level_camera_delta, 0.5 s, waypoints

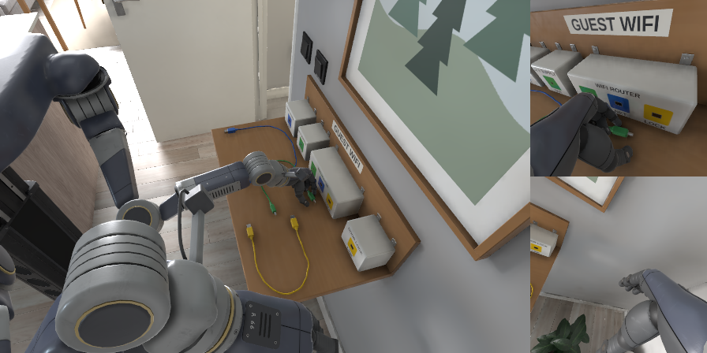R 11 419 86, 0 100 0, 100 0 -8, 96, tips 15 -12 123, 21 106 124, 4 106 125, -13 107 122, -28 104 102. L 137 751 545, 40 88 -24, -52 0 -85, 20, tips 15 -22 124, 15 -72 126, 6 -43 74, -10 -40 66, -21 -39 60. Base. Camera 766, 0 77 64, 100 0 0

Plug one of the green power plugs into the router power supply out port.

R500500500500500500500 L483501505500543500480t503470491i504530489m500500497r500500497l500500497 B500500500
